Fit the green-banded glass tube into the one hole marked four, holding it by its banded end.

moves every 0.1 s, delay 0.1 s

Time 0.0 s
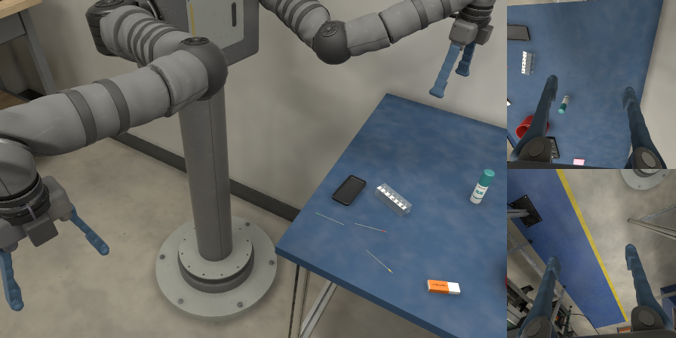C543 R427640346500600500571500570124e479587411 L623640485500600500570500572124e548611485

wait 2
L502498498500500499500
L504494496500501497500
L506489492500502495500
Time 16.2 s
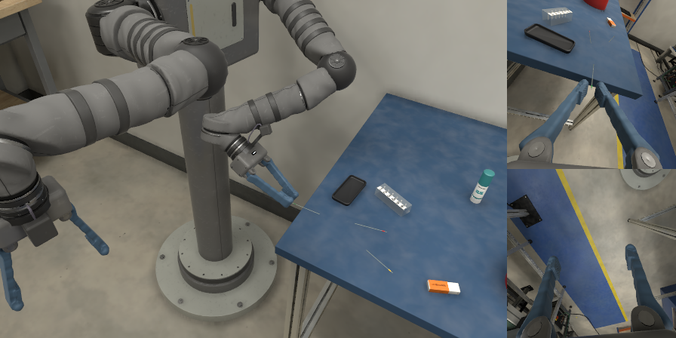C543 R427640346500600500571500570124e479587411 L526692433572546448452479415014e554636495

L508505494
L506504495
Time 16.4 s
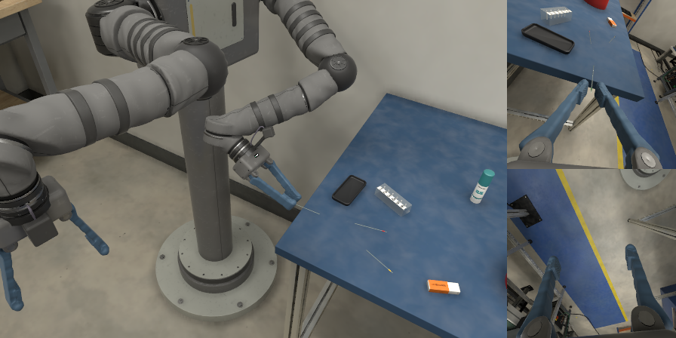C543 R427640346500600500571500570124e478587411 L528693432572546448452479415014e554637495

hold
hold
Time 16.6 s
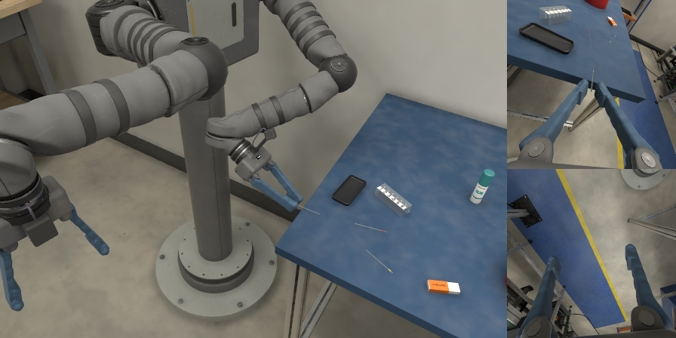C543 R427640346500600500571500570124e479587411 L529694431572546448452479415014e555639497

hold
L501500500500500500486
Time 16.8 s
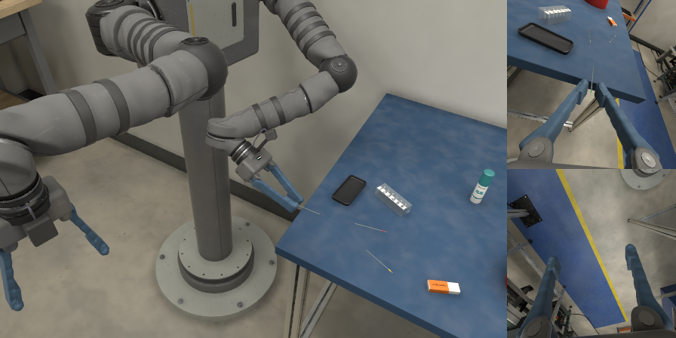C543 R427640346500600500571500570124e479587411 L529694431572546448452479415014e555639497

hold
hold
hold
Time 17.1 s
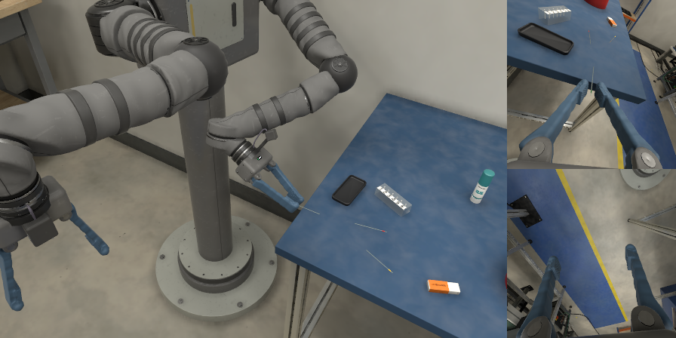C543 R427640346500600500571500570124e479587411 L529694431572546448452479415009e555639497

hold
hold
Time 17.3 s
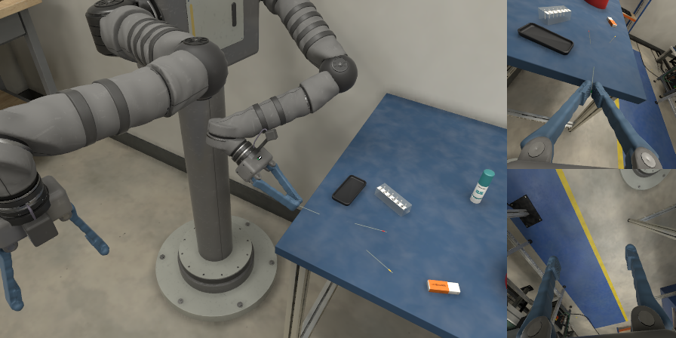C543 R427640346500600500571500570124e479587411 L529694431572546448452479415000e555639497

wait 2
L500498500
L500495500e501492496
L501490499
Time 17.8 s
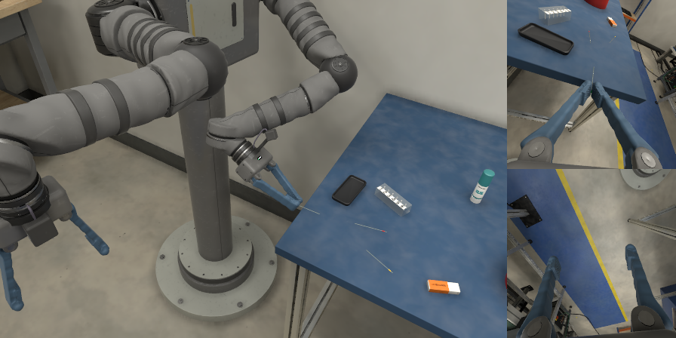C543 R427640346500600500571500570124e479587411 L529693431572546448452479415000e555639497

L503486499499499501500
L508483499495497506500
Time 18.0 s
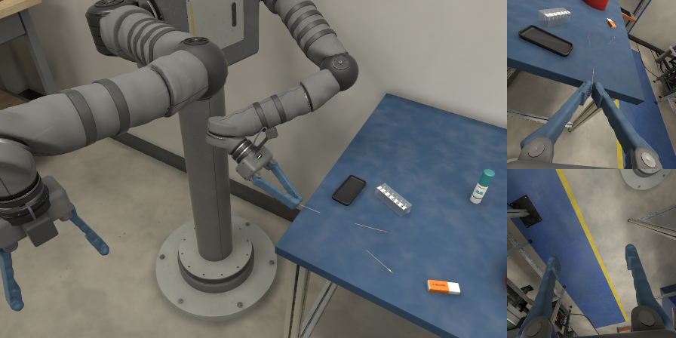C543 R427640346500600500571500570124e479587411 L529691431572546448452479415000e556636496

L514481499490493513500
L524476500482487523500e532513531
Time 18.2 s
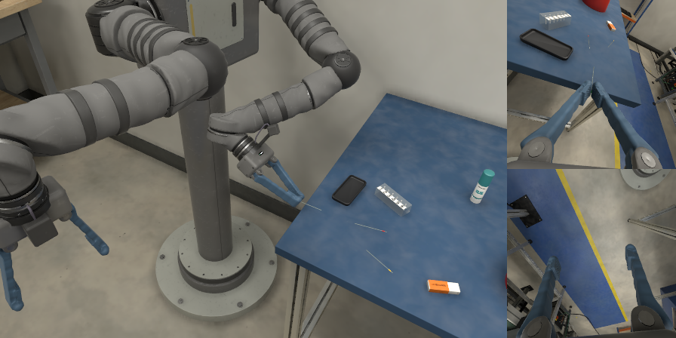C543 R427640346500600500571500570124e479587411 L530689431571547448454476415000e557636496

L532470500475481532500e537523543
L540467501471475538500e535530551
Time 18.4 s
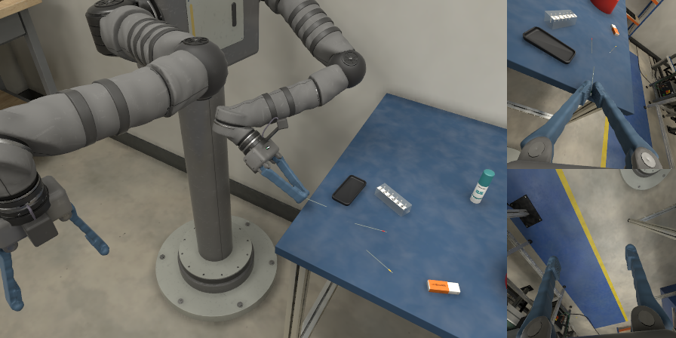C543 R427640346500600500571500570124e478587411 L534686431569551448464463415000e561637500

L543466501470472541500e528535553
L545469501471469541500e517537550
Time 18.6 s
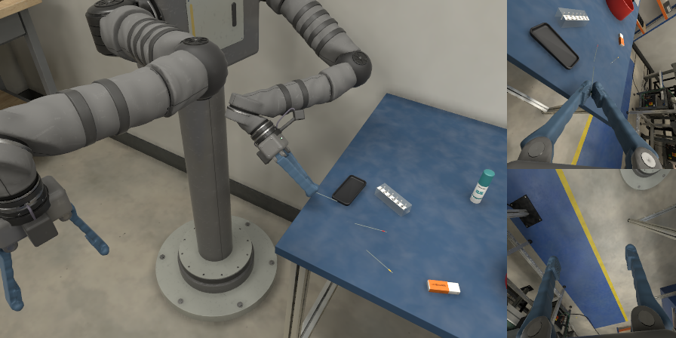C543 R427640346500600500571500570124e478587411 L540680431564558449485444419000e567641508

L545472501472468541500e508537544
L545477501473466541500e499536537
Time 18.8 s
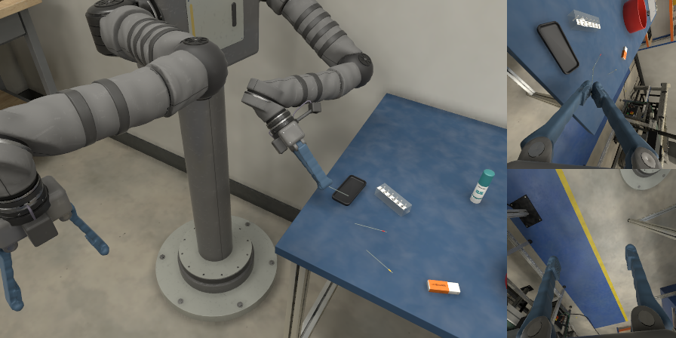C543 R427640346500600500571500570124e478587411 L548674431557565450520430431000e571650519

L544480501475464541500e493533529
L544484501478463540500e487530520
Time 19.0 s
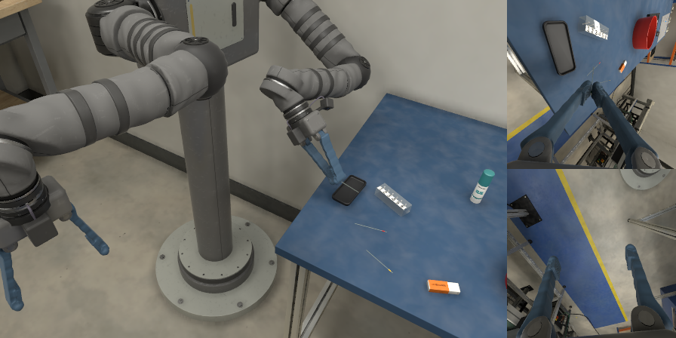C543 R427640346500600500571500570124e478587411 L555671431550571450548429448000e571655525

L543487501480461540500e484526512
L543491501482460539500e482521505
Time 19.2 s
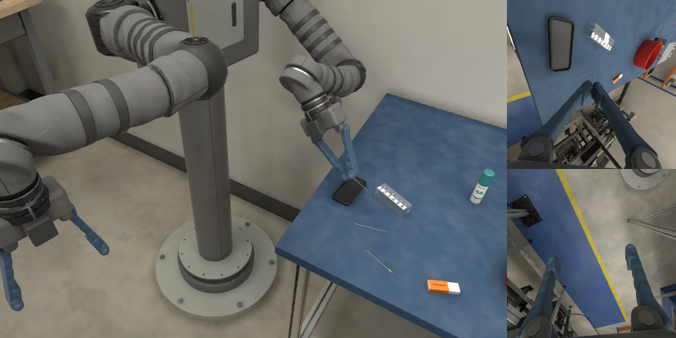C543 R427640346500600500571500570124e478587411 L560669431546575451566435463000e570658526

L543494502484459539500e481517499
L543498502486457538500e481513494
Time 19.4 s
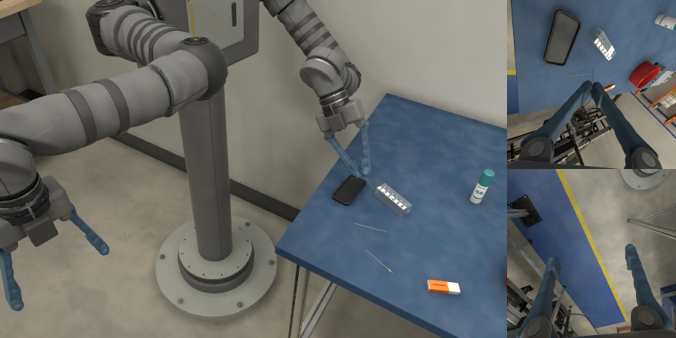C543 R427640346500600500571500570124e478587411 L567667432539579453585449485000e567661527

L542501502488457538500e474513486
L539504501490460534500
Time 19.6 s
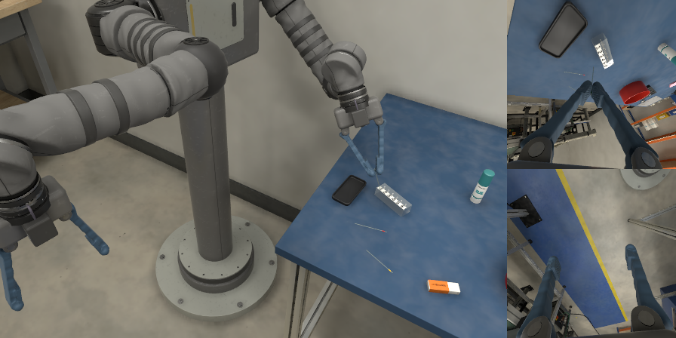C543 R427640346500600500571500570124e479587411 L574667432532583455594469509000e564664527

L535506501493466528500
L530507501496477518500
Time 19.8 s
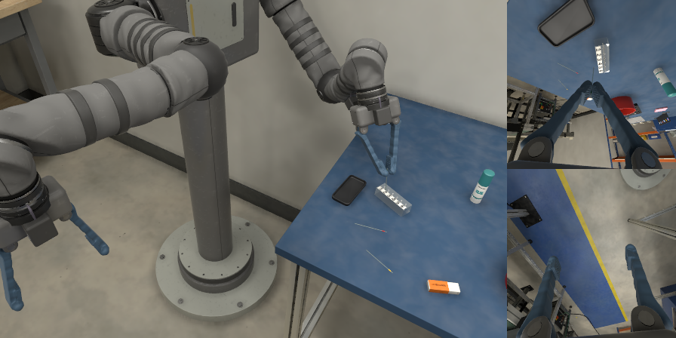C543 R427640346500600500571500570124e479587411 L582668432524587457593492536000e558666523

L525507501
L519505500499495503500
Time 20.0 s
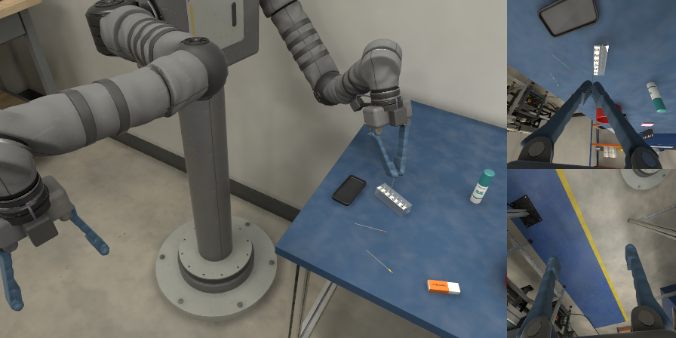C543 R427640346500600500571500570124e479587411 L585669432521588458590499544000e557666522

L515504501
L509503500e495502498
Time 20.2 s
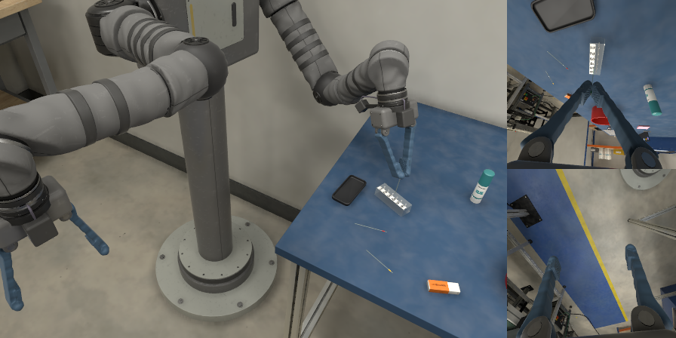C543 R427640346500600500571500570124e479587411 L588669432521588458589500546000e557666521

hold
hold
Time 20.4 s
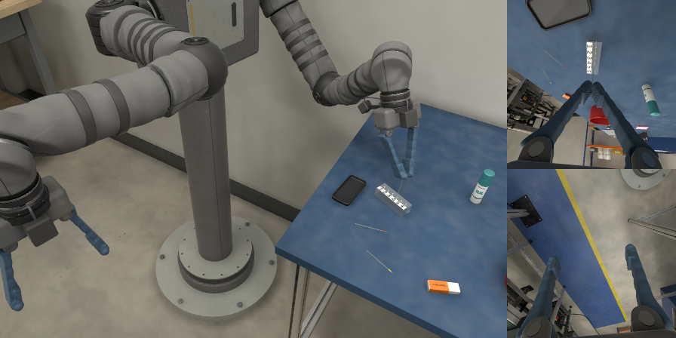C543 R427640346500600500571500570124e479587411 L590670433521588458589501546000e556666521

hold
hold
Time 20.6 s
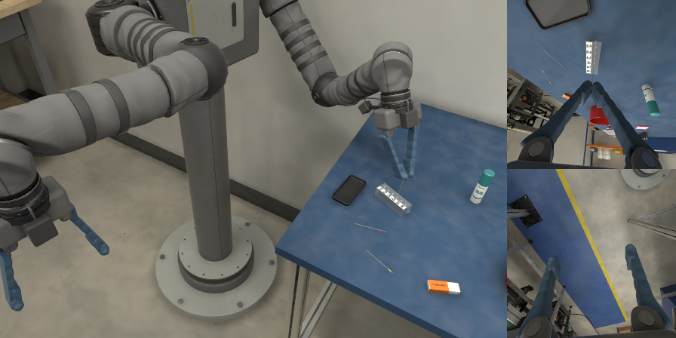C543 R427640346500600500571500570124e479587411 L590670432522588458589500546000e555666521

L499502500
L499505500
L499506500
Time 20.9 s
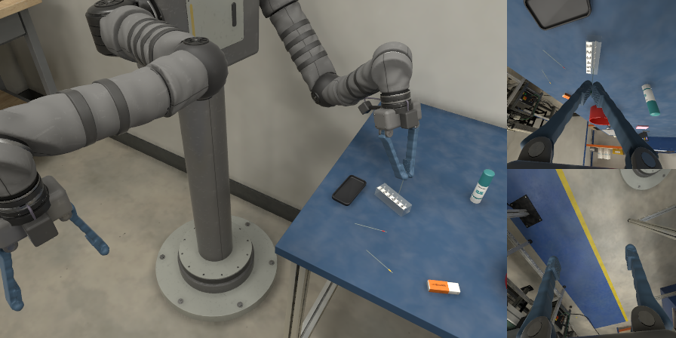C543 R427640346500600500571500570124e479587411 L590671432521588458589500546000e555666521

L500506500
L500505500
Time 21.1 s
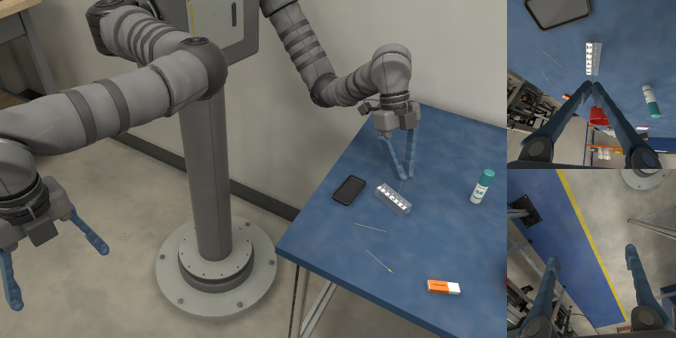C543 R427640346500600500571500570124e479587411 L589671432521588458589500546000e555667521

L501504500
hold
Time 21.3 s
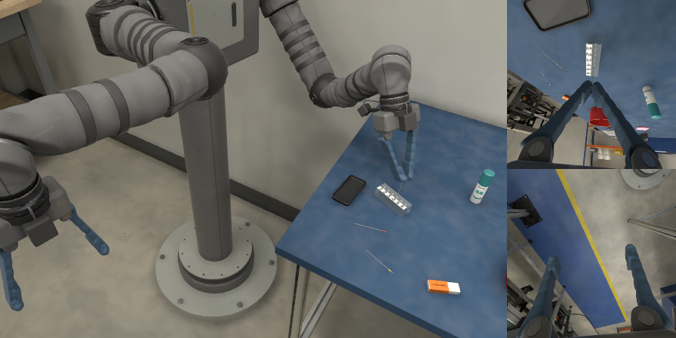C543 R427640346500600500571500570124e479587411 L590672432521588458589500546000e554667521

L500501500
hold
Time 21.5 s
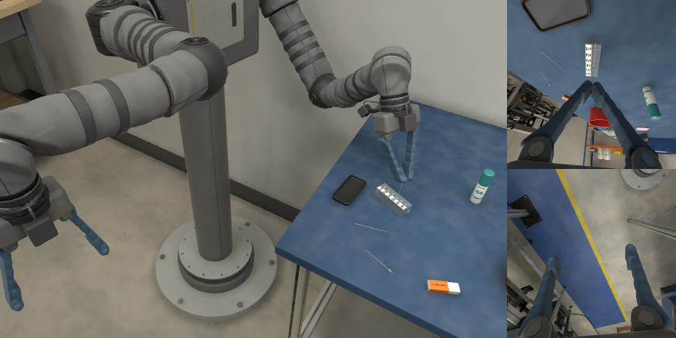C543 R427640346500600500571500570124e479587411 L590673432521588458589500546000e554668521

hold
L500501501
L500502501
L500503501
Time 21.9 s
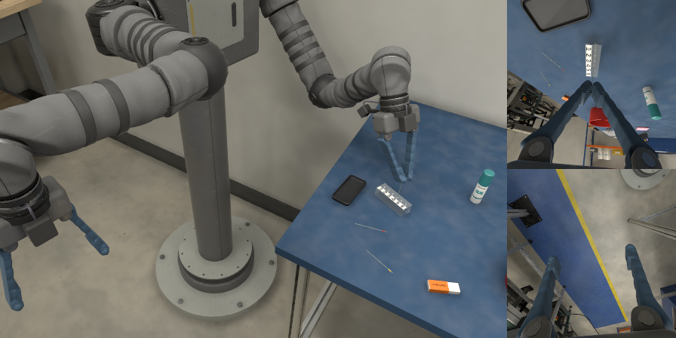C543 R427640346500600500571500570124e479587411 L590673432522588458589500546000e554668521

L500504500
hold
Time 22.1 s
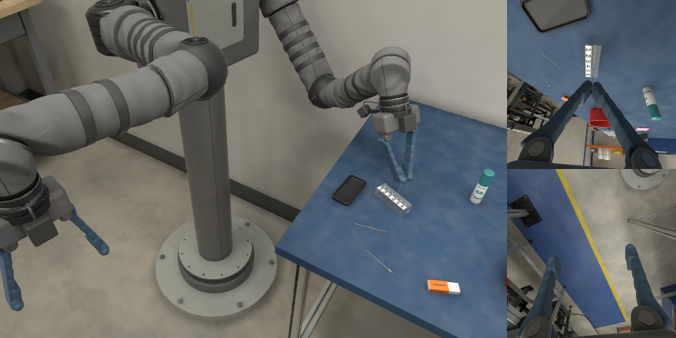C543 R427640346500600500571500570124e479587411 L590673433521588458589500546000e553668521

hold
hold
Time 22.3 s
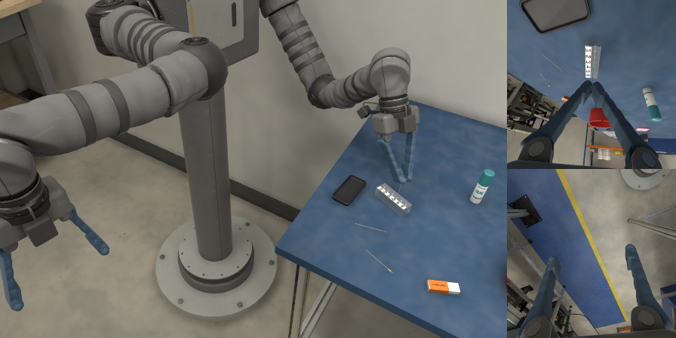C543 R427640346500600500571500570124e479587411 L590674433521588458589500546000e553668521

hold
L500503500
L500507500
